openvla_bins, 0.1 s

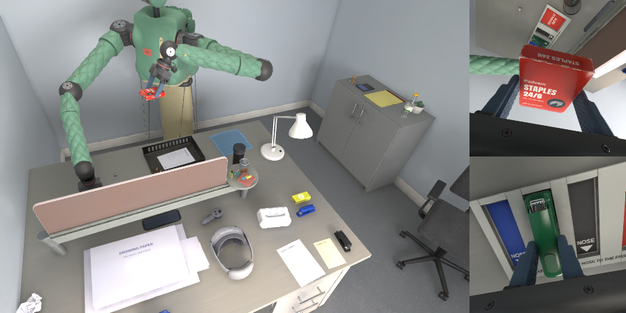R -760 224 1580, -5 76 65, 91 -23 34, 27. L -396 -315 1401, -46 84 29, 66 54 -52, 70. Base. Camera 1345, 7 -73 -68

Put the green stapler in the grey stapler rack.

129 129 128 130 127 129 43 128 128 128 128 128 128 150 128 128 128
